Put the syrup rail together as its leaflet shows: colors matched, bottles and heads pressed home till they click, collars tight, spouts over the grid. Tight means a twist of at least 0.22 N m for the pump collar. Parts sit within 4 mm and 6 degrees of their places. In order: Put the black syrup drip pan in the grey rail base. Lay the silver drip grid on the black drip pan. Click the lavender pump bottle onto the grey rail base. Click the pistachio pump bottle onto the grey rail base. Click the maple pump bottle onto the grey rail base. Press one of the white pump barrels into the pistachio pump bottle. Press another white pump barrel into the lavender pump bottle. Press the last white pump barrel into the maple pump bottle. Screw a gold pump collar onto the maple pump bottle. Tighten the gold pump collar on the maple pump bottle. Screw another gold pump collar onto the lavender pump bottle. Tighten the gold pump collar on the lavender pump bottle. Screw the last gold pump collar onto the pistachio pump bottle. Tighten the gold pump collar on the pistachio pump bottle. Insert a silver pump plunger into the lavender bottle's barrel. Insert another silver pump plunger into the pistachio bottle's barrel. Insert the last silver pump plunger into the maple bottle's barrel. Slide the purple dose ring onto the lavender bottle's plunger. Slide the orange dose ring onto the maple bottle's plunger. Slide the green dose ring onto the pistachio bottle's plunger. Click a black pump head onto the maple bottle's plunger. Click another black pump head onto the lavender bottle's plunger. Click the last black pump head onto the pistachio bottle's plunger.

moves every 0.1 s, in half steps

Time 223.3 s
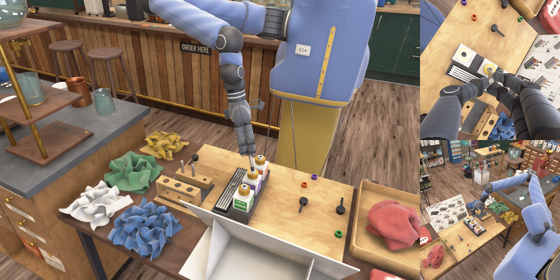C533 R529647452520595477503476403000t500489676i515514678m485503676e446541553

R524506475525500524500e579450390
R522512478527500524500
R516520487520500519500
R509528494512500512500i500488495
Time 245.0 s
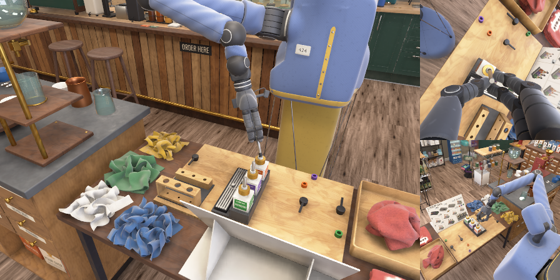C533 R538646472525593473503471404000t500490676i515515678m485504675e441539567

R499500506
Rt500507497i500487495
R504500499505500505500
R507500495508500509500
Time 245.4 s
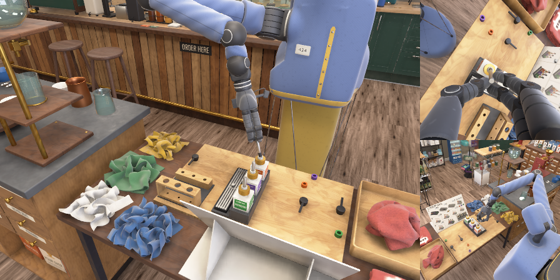C533 R538646472523594475504473404000t500490676i515515678m485504675e441539567

R509500494
hold
hold
hold
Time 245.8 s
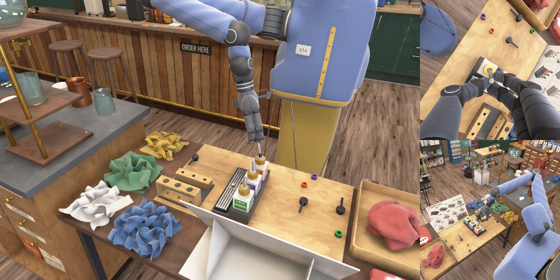C533 R538647472522595476504475403000t500490676i515515678m485504675e443537563

R511498492510500510500
R519500484520500521500e558452406
R526504477525500526500e580442384
R525510479525500526500
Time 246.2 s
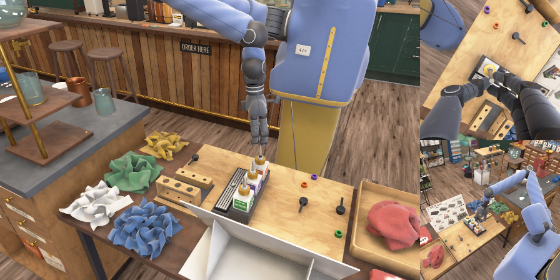C533 R541648469509599489507489401000t500490676i515514678m485504675e453529547

R518520487518500521500
R509528494510500512500
R502532502503500506500
R502530502
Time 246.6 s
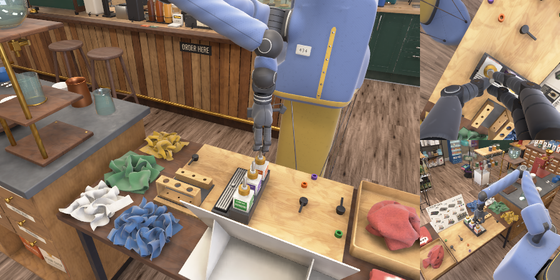C533 R542654468502600496508496400000t500490676i515514678m485504675e462528534

R504518501
hold
hold
hold
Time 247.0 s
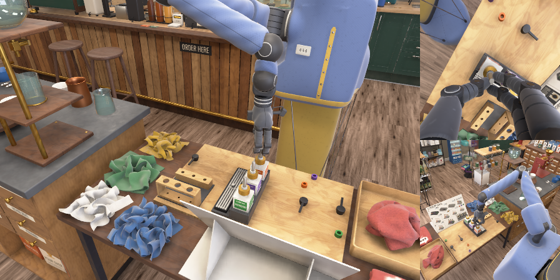C533 R542656468501600496508496400000t500490676i515515678m485504675e462530533

R502500502t500505498i500490496
Rt500502500i500496499m500499500
Rt500499500i500501500m500501500
Rt500498500i500502500m500502500
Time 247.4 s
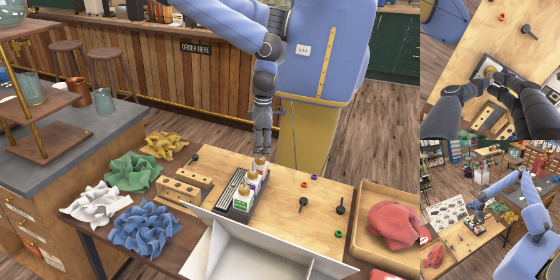C533 R542656468501600496508496400000t500488676i515516678m485505676e462530533

Rt500497500i500503500m500504500
R504500499t500496500i500504500m500505500
Rt500488500i500509500m500514502
Rt500490500i500506500m500513502
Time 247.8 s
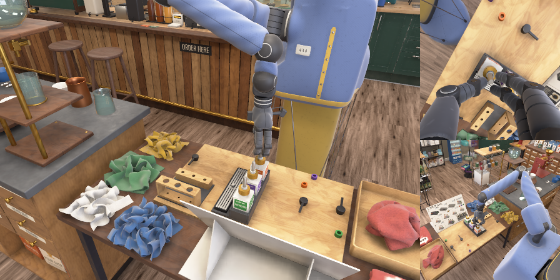C533 R542657468501600496508496400015t500480676i515522678m485514676e462530533

Ri500502500m500511502
Rm500506501
R502486502e503490504
R504464501
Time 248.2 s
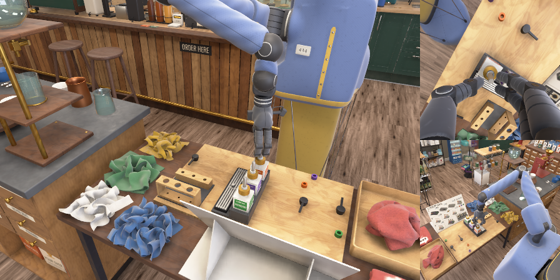C533 R542655468501600496508496400023t500476676i515522678m485522678e463529533

R515448503
R530448507502498500500
R552468507502496502500
R574500507502494502500e542494452
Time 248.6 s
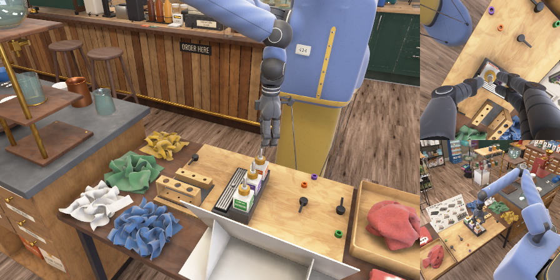C533 R550647469501600496510496401024t500476676i515522678m485522678e466523532

R591532510502492502500t500496500i500504500m500505500e549510434
R596552511502492502500e553528423
R596564513502492500500e555540421
R598568514502492500500
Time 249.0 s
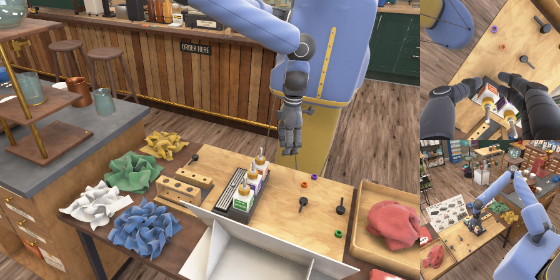C533 R569659471500600499515498401031t500472676i515526678m485527678e479527516

R598570514500494500500
R598570513500494500500
R594568513502492500500e568554428
R592566512502492500500e571550434
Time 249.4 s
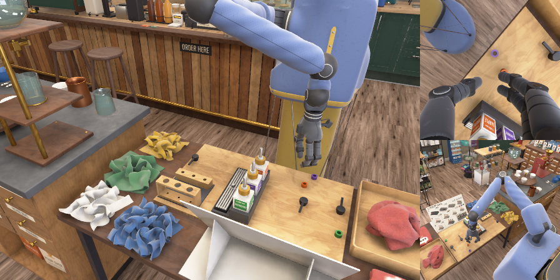C533 R589674474500600500521500402032t500472676i515526678m485527678e494538499

R577554510500494500500e562544448
R558540508e544538463
R540524507500498498500e527524479
R525516505500498498500e516518487
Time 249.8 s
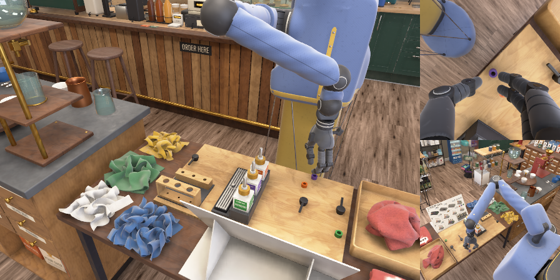C533 R600682475500600500523500403032t500472676i515526678m485527678e506545490

R514508501e505514493
hold
hold
hold
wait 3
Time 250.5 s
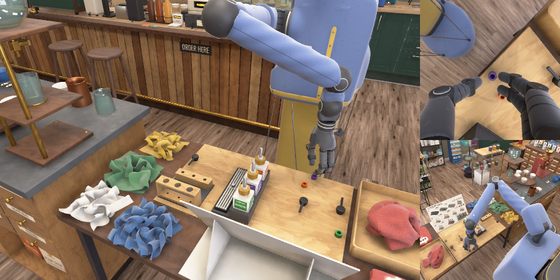C533 R601683475500600500523500403032t500472676i515526678m485527678e507546489

hold
R502512500
R502524500
R502530500
R500528500
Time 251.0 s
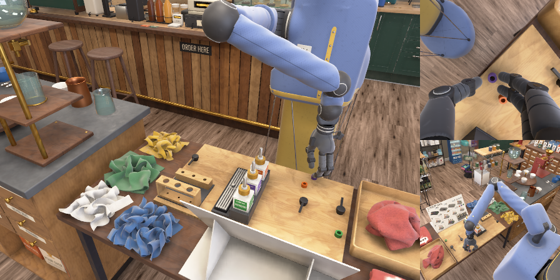C533 R601687475500600500523500403032t500472676i515526678m485527678e507550488

R500528502
R502524502t500504500i500495500m500496500
R504514499i500494500
R502506500t500504500m500495500
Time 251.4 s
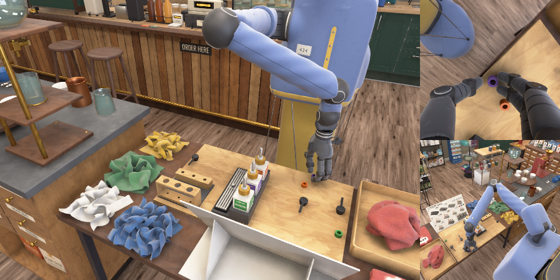C533 R601692475500600500523500403026t500475676i515523678m485524678e508554487

Rt500504500i500494500m500495500
R502502502500498502500t500504500i500494500m500495500
Rt500504500m500495500
Rt500504500i500493499m500495500
